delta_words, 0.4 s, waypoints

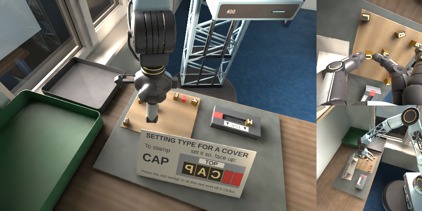R -10 484 332, -1 100 -2, 5 2 100, 17, tips 0 -22 176, 30 116 164, 0 19 178, -30 116 164. Camera 568, 1 81 59, 100 -1 0

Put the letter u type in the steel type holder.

R right 57 up 38 near 2 tipnear 12 cw 3 tipleft 7 close 15t500503499i500490507m500495499r500490506
